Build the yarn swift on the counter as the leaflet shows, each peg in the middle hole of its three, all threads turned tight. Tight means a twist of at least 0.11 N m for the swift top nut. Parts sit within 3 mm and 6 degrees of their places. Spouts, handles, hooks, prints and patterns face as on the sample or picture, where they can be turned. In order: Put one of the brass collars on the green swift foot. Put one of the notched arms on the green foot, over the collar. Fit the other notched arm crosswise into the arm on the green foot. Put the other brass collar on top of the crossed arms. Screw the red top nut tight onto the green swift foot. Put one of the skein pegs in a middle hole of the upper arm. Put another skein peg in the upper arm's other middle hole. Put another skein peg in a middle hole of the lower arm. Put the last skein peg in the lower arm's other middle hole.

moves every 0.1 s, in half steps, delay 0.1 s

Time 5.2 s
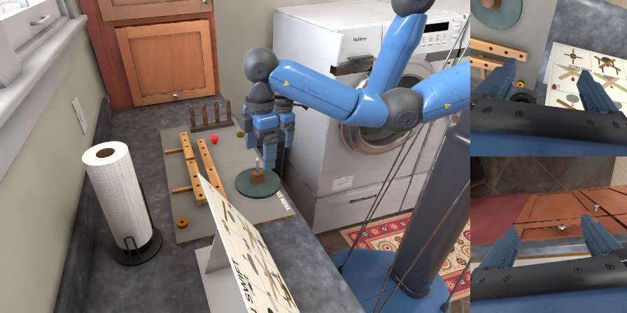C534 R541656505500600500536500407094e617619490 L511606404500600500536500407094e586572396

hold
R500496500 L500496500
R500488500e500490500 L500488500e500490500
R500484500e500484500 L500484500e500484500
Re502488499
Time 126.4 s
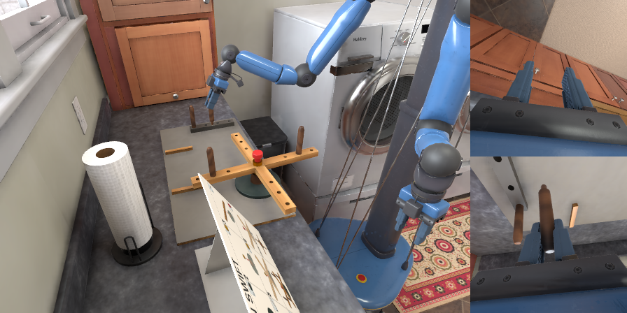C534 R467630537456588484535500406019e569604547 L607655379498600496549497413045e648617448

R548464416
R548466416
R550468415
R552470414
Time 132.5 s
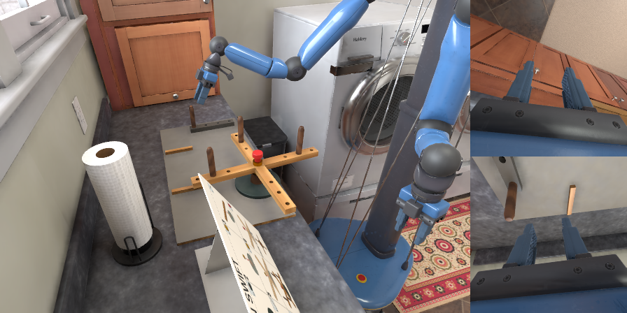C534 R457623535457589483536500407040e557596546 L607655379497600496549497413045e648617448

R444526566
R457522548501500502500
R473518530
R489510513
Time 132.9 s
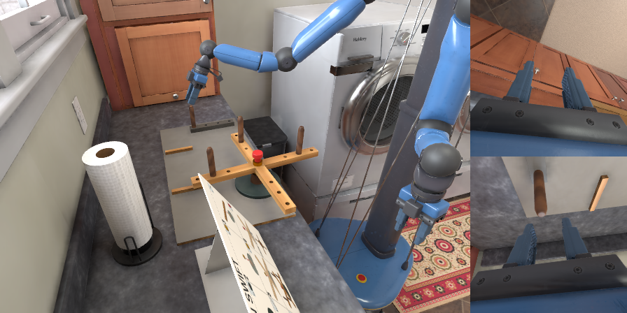C534 R444629550457588483535500406040e549588553 L607655379498600496549497413045e648617448

R497502504
hold
hold
R501510497
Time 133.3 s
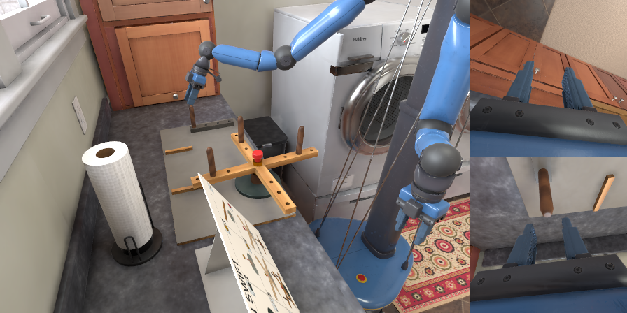C534 R443630551456588483535500406040e548587554 L607655379498600496549497413045e648617448

R499522498
R500534500
R500540500
R500540500
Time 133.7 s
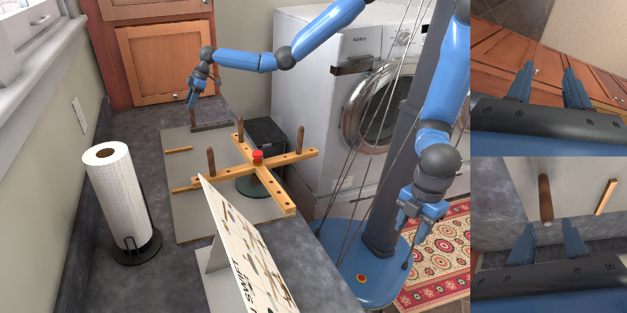C534 R443636551456588484535500406040e548587554 L607655379498600496549497413045e648617448

R500536500
R502530499
R503524501
R500514500
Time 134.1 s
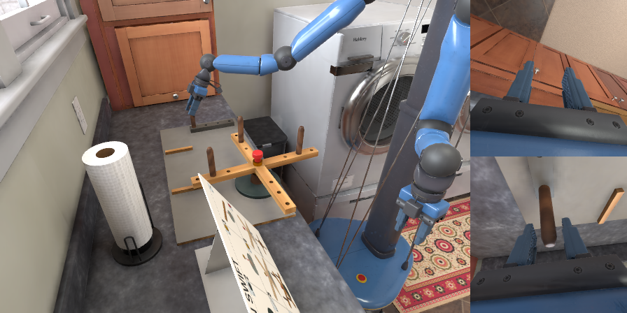C534 R443643551456588484535500406040e548587554 L607655379498600496549497413045e648617448

R500504500
hold
hold
R500500500500500500460
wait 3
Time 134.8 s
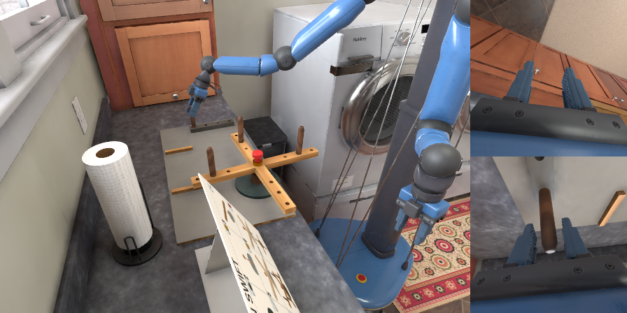C534 R443645551456588484535500406040e548587554 L607655379498600496549497413045e648617448

hold
hold
hold
hold
R500484500
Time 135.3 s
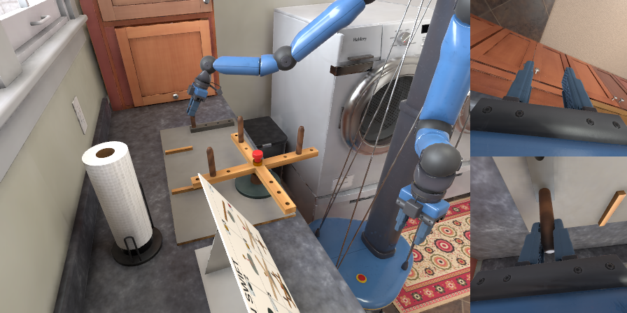C534 R443645551456588484535500406019e548587554 L607655379498600496549497413045e648617448

R502470499
R507466487
R513468468
R523474440
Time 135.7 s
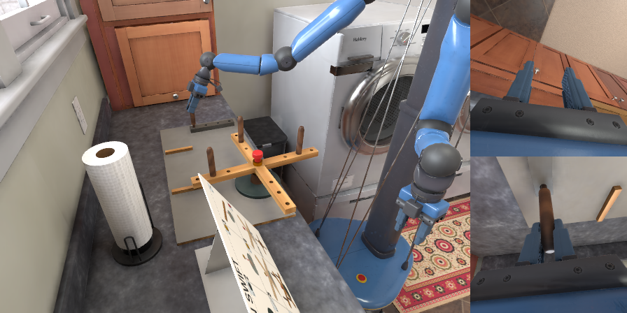C534 R443640550456588484535500406019e549588553 L607655379498600496549497413045e648617448

R531480418
R540482404
R545480401
R547482400
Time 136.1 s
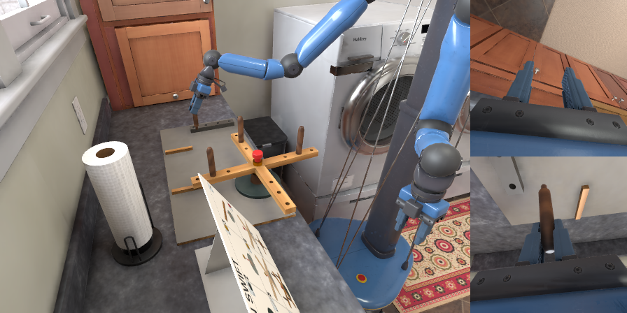C534 R449635537456588484535500406019e555594546 L607655379498600496549497413045e648617448

R546482403
R547480405
R549480404
R550480403
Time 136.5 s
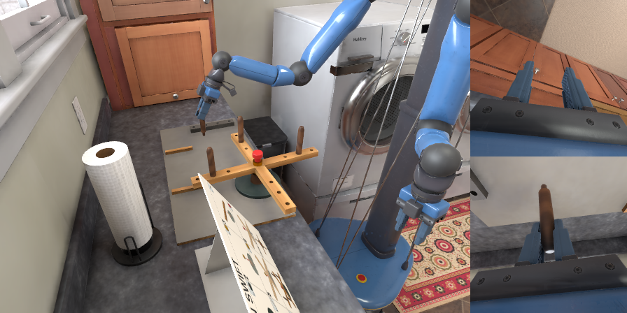C534 R460630512456588484535500406019e562599537 L607655379498600496549497413045e648617448

R551480405
R554480406
R554480406
R554482406
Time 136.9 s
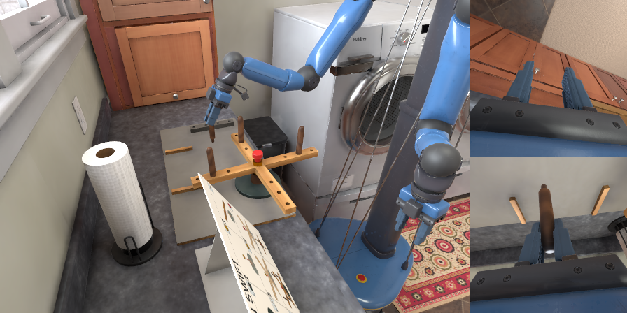C534 R471626491456588484535500406019e567601528 L607655379498600496549497413045e648617448

R555482407
R556482409
R558480408
R557480406
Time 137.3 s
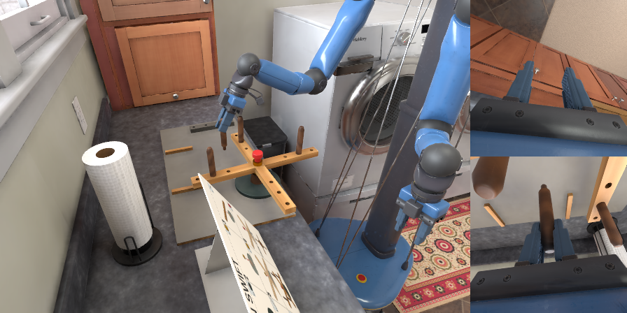C534 R484622471456588484535500406019e572601520 L607655379498600496549497413045e648617448

R558482408
R560484409
R561486411
R561488411
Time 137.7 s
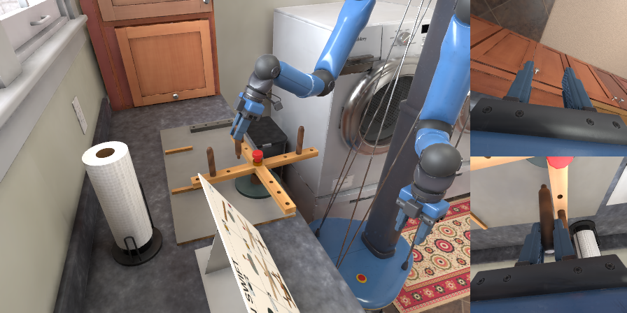C534 R496618450456588484535500406019e575599510 L607655379498600496549497413045e648617448

R564490412
R567494412
R565496413
R563502419
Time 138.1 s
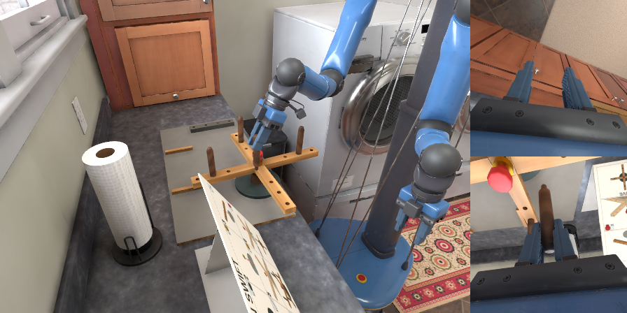C534 R510616431456588484535500406019e580595500 L607655379498600496549497413045e648617448

R559510428
R544518450
R526522473
R512514489499500498500
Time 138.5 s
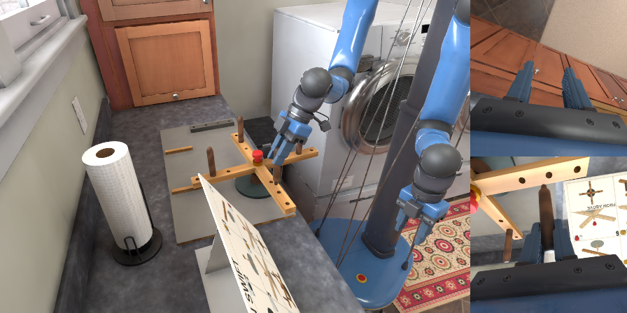C534 R523619415456588484535500406019e585591492 L607655379498600496549497413045e648617448

R503504496
hold
hold
R498506501
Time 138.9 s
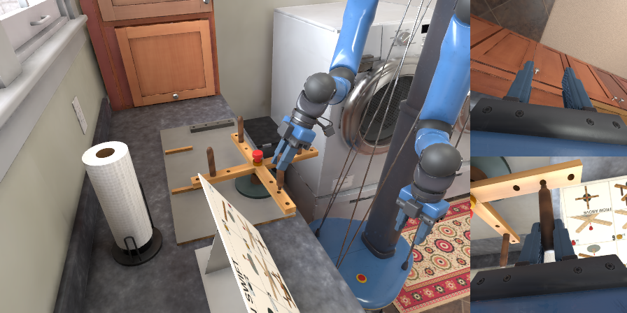C534 R524620413457589483535500406019e585591491 L607655379498600496549497413045e648617448

R497516499
R499520498502500499500
R501520497503500501500
R503522496505500502500
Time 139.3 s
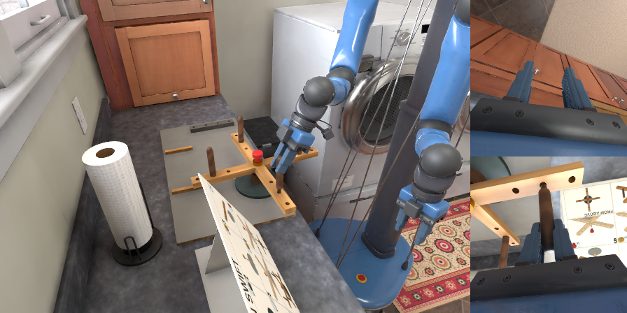C534 R524623413457589484535500406019e585591491 L607655379498600496549497413045e648617448

R503528494508500502500
R502530495508500502500
R503536496
R501540497503498501500
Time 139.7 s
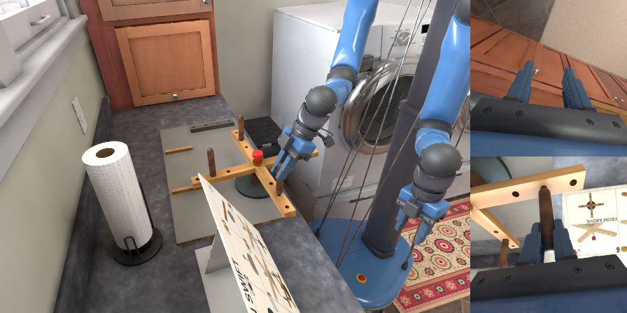C534 R524628412455589489535506406019e586589489 L607655379497600496549497413045e648617448

R501538497
R502528499
hold
R498516501498500496500
